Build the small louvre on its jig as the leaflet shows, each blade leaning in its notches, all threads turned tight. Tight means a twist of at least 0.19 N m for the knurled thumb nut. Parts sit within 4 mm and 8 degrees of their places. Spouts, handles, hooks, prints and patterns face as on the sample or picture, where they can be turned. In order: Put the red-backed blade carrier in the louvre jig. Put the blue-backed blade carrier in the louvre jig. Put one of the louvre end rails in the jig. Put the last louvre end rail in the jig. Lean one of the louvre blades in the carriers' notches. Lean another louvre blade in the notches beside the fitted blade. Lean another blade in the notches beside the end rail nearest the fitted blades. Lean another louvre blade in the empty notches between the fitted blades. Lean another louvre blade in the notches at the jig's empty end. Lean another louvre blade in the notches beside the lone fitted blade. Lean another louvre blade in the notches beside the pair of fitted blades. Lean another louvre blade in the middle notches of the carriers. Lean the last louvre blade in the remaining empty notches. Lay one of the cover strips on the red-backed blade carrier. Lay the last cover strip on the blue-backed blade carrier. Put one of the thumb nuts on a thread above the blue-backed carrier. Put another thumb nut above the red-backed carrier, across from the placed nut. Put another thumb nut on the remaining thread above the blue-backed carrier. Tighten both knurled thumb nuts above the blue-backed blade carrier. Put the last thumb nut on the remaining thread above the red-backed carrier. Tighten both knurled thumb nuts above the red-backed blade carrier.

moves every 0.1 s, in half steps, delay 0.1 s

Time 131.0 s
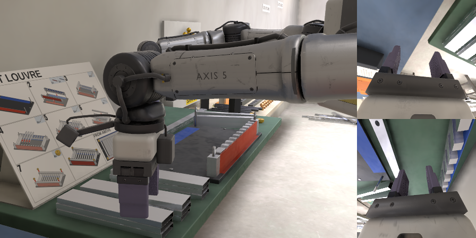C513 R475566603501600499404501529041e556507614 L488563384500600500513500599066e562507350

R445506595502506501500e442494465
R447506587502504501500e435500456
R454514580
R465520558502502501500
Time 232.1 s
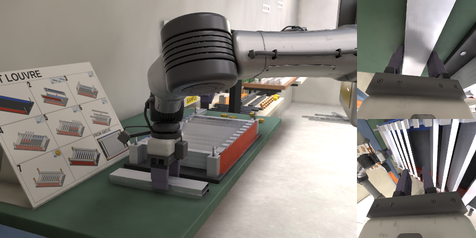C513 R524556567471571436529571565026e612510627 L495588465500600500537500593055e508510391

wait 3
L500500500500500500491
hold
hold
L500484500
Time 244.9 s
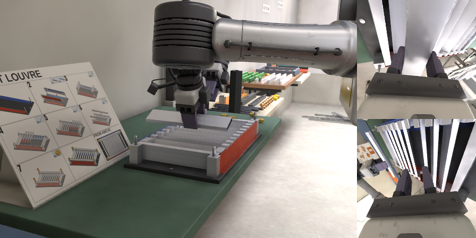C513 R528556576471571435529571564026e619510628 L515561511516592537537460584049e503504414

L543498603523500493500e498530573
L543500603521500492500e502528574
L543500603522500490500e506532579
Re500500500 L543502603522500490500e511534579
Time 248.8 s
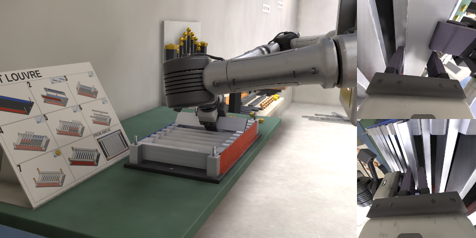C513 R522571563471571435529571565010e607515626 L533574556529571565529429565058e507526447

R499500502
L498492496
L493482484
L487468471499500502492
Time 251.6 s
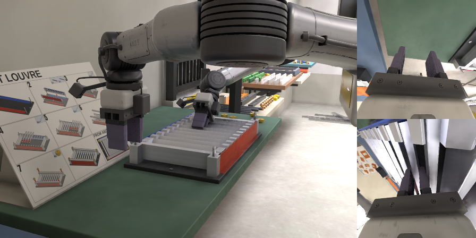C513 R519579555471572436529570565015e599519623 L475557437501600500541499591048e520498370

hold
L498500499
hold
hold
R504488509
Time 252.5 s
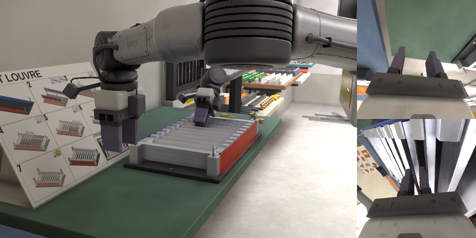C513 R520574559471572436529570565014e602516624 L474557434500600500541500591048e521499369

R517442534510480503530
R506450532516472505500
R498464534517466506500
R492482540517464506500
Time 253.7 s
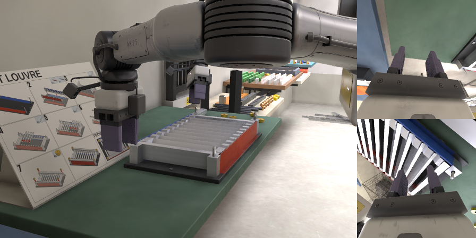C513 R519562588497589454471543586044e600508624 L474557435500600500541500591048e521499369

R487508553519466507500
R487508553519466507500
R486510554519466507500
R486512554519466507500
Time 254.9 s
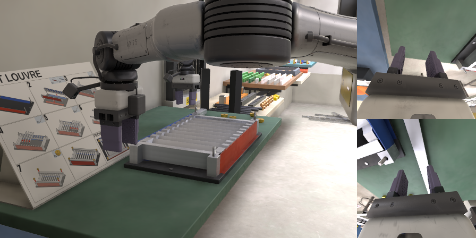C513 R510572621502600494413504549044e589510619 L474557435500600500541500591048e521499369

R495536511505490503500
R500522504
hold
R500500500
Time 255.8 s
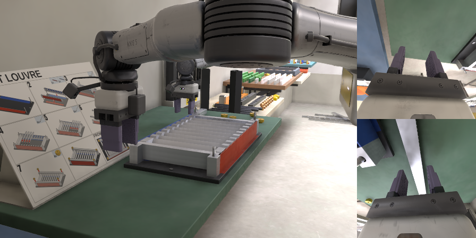C513 R509581624500600500408500540044e588513618 L474557435500600500541500591048e521499369

R500540500500500500489
R500532500
R500520500
Re497494498
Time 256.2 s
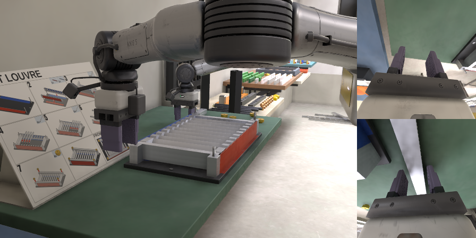C513 R509588624500600500408500540044e587517618 L474557434500600500541500591048e521499369

hold
hold
R500502500500500500486
hold
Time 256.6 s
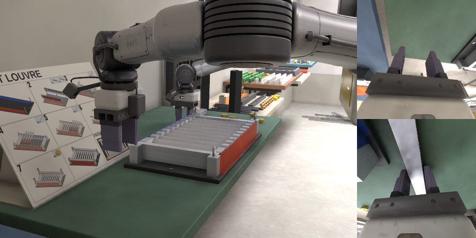C513 R509588624500600500408500540029e586516617 L474557435500600500541500591048e521498369

hold
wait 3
R500486500
R501468498
R506438487
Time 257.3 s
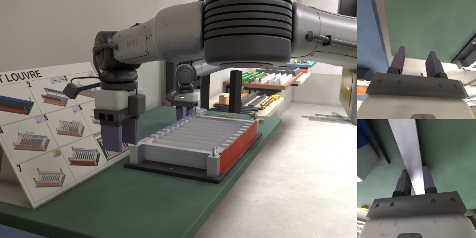C513 R509588624500600500408500540028e586516617 L474557434500600500541500591048e521499369

R509418473502500501500
R517414452
R526424434
R534440417499500502500e534466514
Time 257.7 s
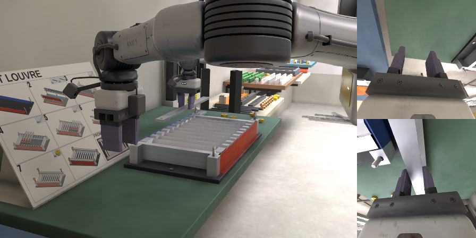C513 R511572619499600501408499540028e591509620 L474557435500600500541500591048e521498369

R536454410e529472510
R539468404499500502500e517480506
R538476402
R538484399499498502500
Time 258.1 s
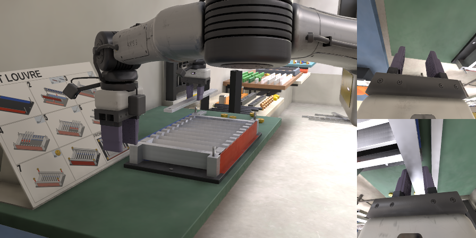C513 R519562600498600501408497540028e597503623 L474557435501600500541500591048e521499369

R538488399501498503500
R541492398
R541496398e478488489
R539498397500500500500
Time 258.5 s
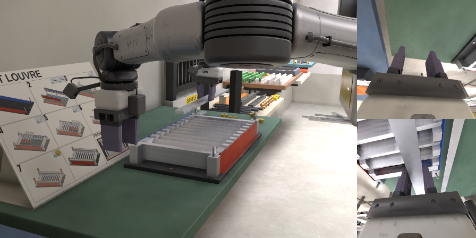C513 R527559579496600502408495540028e597502622 L474557435500600500541500591048e521499369

R539498397499500502500
R539496397499500502500
R541498398
R541500398500500500500
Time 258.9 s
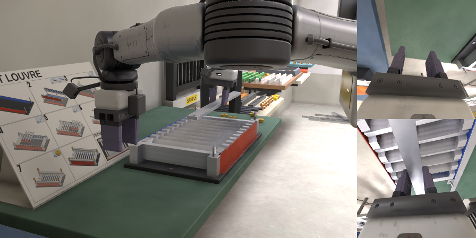C513 R536558558494600502408494540028e590500619 L474557435500600500541500591048e521499369

R540504400501498503500
R534516409
R529530424e439510458
R519536453e458514470
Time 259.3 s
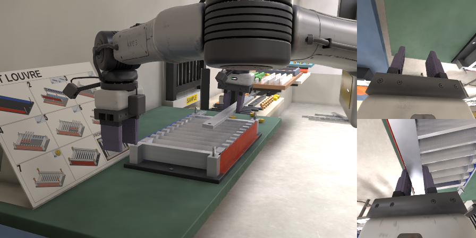C513 R544560537493600503408492539028e577500611 L474557434500600500541500591048e521499369

R507530481
R502518497
hold
R499500502
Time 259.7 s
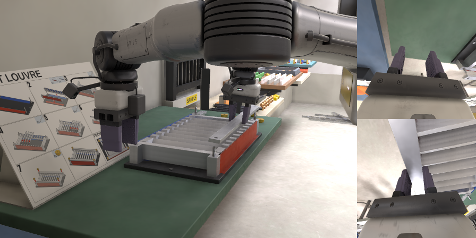C513 R547566531493600503408493539028e571502607 L474557434500600500541500591048e521498369

hold
hold
R502502501500502500500
R502506501500504500500
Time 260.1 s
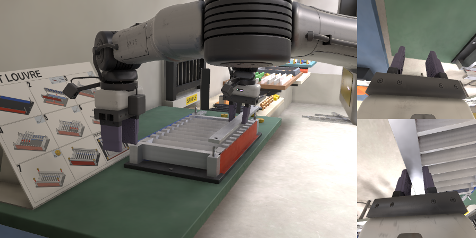C513 R546566531493600503408493539028e571502607 L474557434500600500541500591048e521498369

R500512500
R500520500
R501532498
R503538499
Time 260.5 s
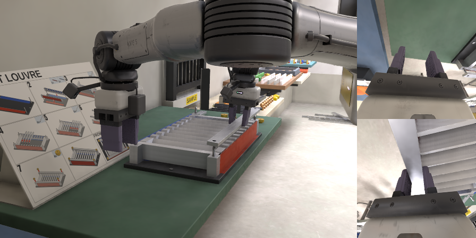C513 R547569531493600503409493541028e571504607 L474557435500600500541500591048e521498369

R500530500497500493500
R498518499494500487500
R498508499495500490500
hold
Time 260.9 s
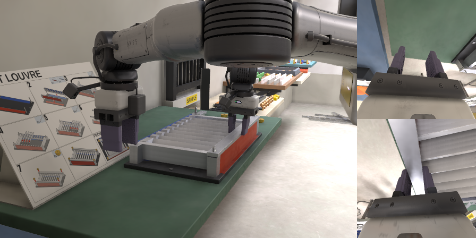C513 R547575531498600501409498541028e570509607 L474557434500600500541500591048e521498369

R500500500
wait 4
R501502503
hold
hold
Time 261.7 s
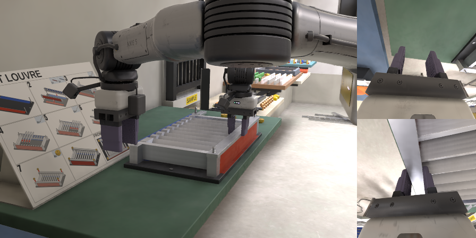C513 R547575531500600500409500541028e571509607 L474557434500600500541500591048e521498369

hold
R500502500500500500512
hold
hold
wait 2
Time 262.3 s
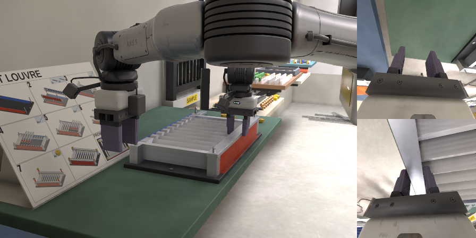C513 R547576531500600500409500541037e571509607 L474557435500600500541500591048e521498369

hold
R500490500
R499474502
R491462523500500500505
R479456555
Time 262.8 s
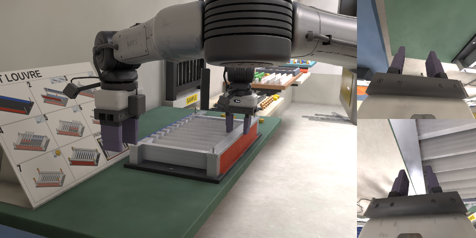C513 R547573531500600500409500541040e571508607 L474557434500600500541500591048e521498369

R467460585
R460474600
R460486604e563488536
R457490605e555488529
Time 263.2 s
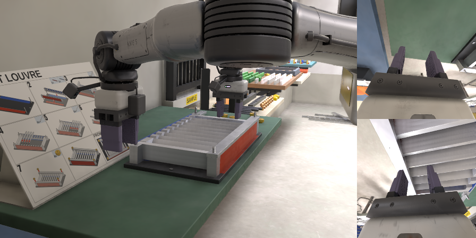C513 R540565547500600500409500541045e583503615 L474557435500600500541500591048e521498369

R456490607
R458490608
R459492606
R457492605
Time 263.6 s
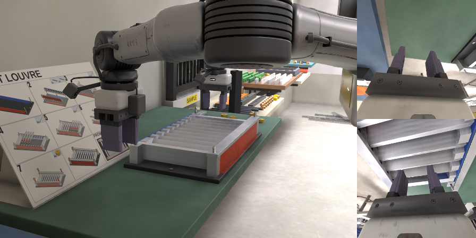C513 R531563570500600499409500541045e593502621 L474557435500600500541500591048e521499369

R457494605
R456496607e508496502
R456504607
R457510605502498501500
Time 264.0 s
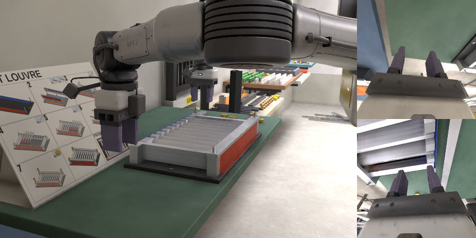C513 R522562592500600499409500541045e597503622 L474557434500600500541500591048e521499369

R459522602
R459534599
R464554586
R471572567
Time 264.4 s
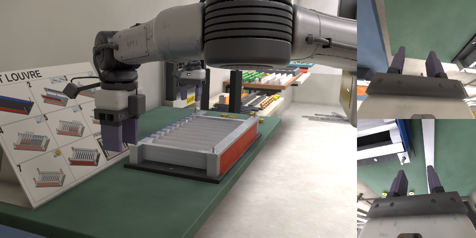C513 R514566614500600499408500540045e594506621 L474557435500600500541500591048e521499369

R482574541e466530486
R490558517
R495534504
hold
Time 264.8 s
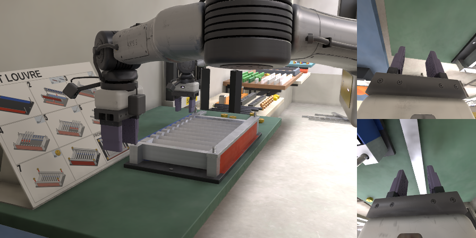C513 R509580624500600500408500540045e588512619 L474557434500600500541500591048e521499369

hold
R498500499
hold
R499506497
R498516496
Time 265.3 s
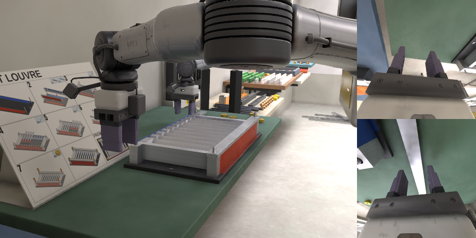C513 R509582625500600500408500540045e588513618 L474557435500600500541500591048e521499369

R498528496
R498538496
R499538497500500500489
R501528498
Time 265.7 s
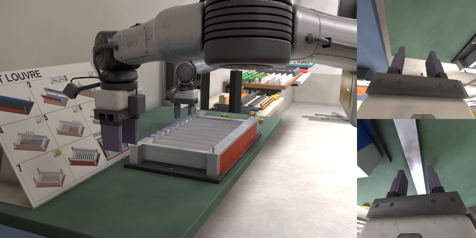C513 R509587624500600500408500540045e587516618 L474557435500600500541500591048e521499369

R500516500
hold
hold
R500500500500500500486
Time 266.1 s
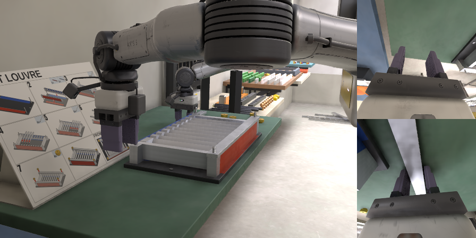C513 R509591624500600500408500540034e586518617 L474557435500600500541500591048e521499369

hold
hold
hold
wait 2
R500484500
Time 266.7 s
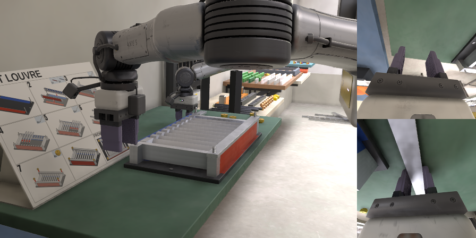C513 R509591624500600500408500540028e586518617 L474557435500600500541500591048e521499369

R500468496
R495446474499500497500
R490434447
R484436422e489462495
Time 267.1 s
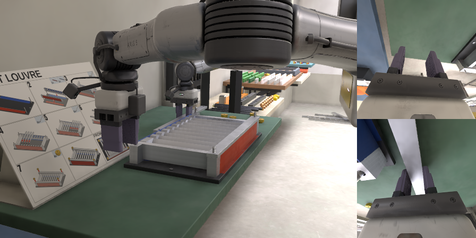C513 R508583620501600500408501540028e587515618 L474557435501600500541500591048e521499369

R483448408499500497500e480468490
R483458401498500496500e473474483
R481464400e467480480
R481464400498498496500e465480477
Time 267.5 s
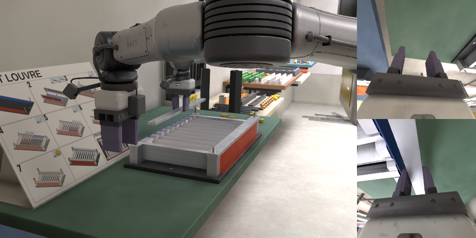C513 R505572601502600499408503540028e583508616 L474557434501600500541500591048e521499369

R481466397e458486472
R482466398498500496500e458486470
R482466398e455484466
R482470398498500496500e456484461
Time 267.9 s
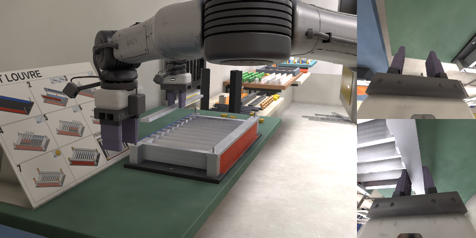C513 R501565579505600498408505540028e575505610 L474557434500600500541500591048e520498369

R482474398e453486458
R483492405e453492455
R484510418498500499500
R491526450
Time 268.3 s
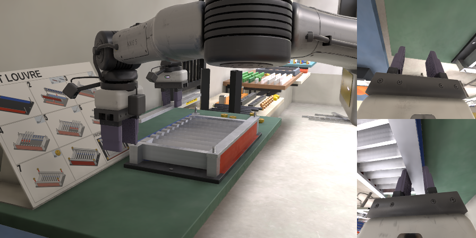C513 R497562558506600498408507539028e565502601 L474557434500600500541500591048e521499369

R496528479
R499520497
hold
hold
